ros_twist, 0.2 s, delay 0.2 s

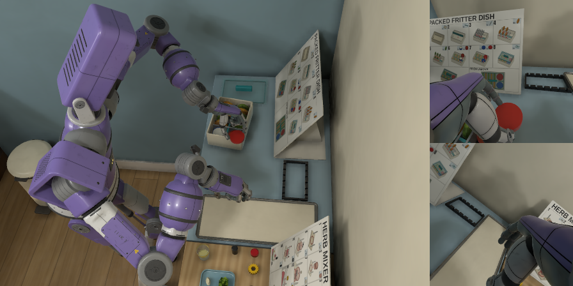R 435 -101 183, -1 1 -100, 100 -1 -1, 63, tips 15 8 125, 23 86 125, 6 85 126, -10 40 66. L 439 203 105, 20 -41 -89, -90 -43 0, 31, tips 15 -15 124, 15 -78 126, 6 -44 69, -10 -41 61. Base. Camera 512 -770 1395, -9 58 -81, 100 5 -8

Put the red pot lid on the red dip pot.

right_twist: {linear: {x: 0.000, y: 0.000, z: 0.000}, angular: {x: 0.00, y: 0.00, z: 0.00}}
right_gripper: {position: 0.063}
right_thumb: {thumb_x: 0.000, thumb_y: 0.000, thumb_z: 0.000}
right_index: {index_x: 0.000, index_y: 0.000, index_z: 0.000}
right_middle: {middle_x: 0.000, middle_y: 0.000, middle_z: 0.000}
right_ring: {ring_x: 0.000, ring_y: 0.000, ring_z: 0.000}
left_twist: {linear: {x: -0.004, y: 0.017, z: 0.001}, angular: {x: 0.01, y: -0.01, z: 0.02}}
left_gripper: {position: 0.017}
left_thumb: {thumb_x: 0.000, thumb_y: 0.000, thumb_z: 0.000}
left_index: {index_x: 0.000, index_y: 0.000, index_z: 0.000}
left_middle: {middle_x: 0.000, middle_y: 0.000, middle_z: 0.000}
left_ring: {ring_x: 0.000, ring_y: 0.000, ring_z: 0.000}
cmd_vel: {linear: {x: 0.000, y: 0.000}, angular: {z: 0.00}}
